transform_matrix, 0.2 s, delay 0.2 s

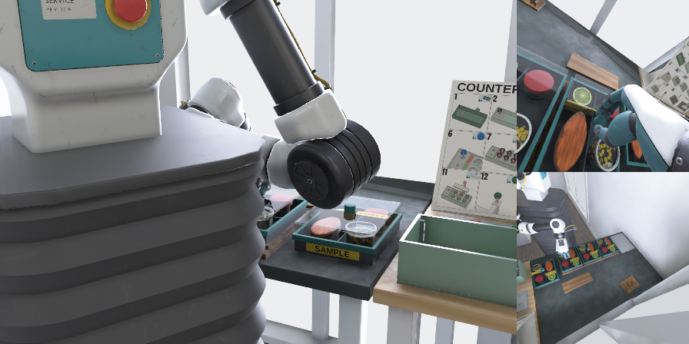R 240 -391 83, 1 -1 -100, 28 -96 1, 14, tips 14 33 123, 23 62 125, 6 62 125, -10 43 56, -22 42 51. Base. Camera -667 174 439, 81 -52 -28, -54 -84 -2
matrix: 0.961 0.277 0.013 0.240 0.277 -0.961 -0.011 -0.391 0.010 0.015 -1.000 0.083; gripper: 0.014; thumb: 0.014 0.033 0.123; index: 0.023 0.062 0.125; middle: 0.006 0.062 0.125; ring: -0.010 0.043 0.056; little: -0.022 0.042 0.051
base: 0.000 0.000 0.000

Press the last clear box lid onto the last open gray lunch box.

matrix: 0.961 0.277 0.014 0.239 0.278 -0.961 -0.015 -0.390 0.009 0.018 -1.000 0.089; gripper: 0.000; thumb: 0.016 0.048 0.119; index: 0.022 0.053 0.122; middle: 0.006 0.055 0.121; ring: -0.011 0.043 0.056
base: 0.000 0.000 -0.001
